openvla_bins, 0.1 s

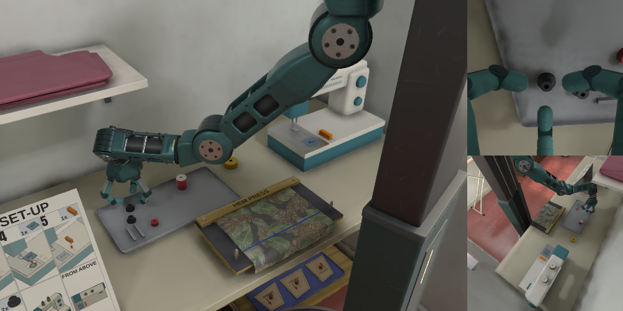R -291 126 1154, 3 83 56, 0 56 -83, 41, tips 0 -29 137, 25 14 137, -25 14 137. Base. Camera 771, -2 -83 -55

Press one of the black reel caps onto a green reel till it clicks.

127 129 128 128 128 128 71 128 128 128 128 128 128 128 128 128 128 128 128
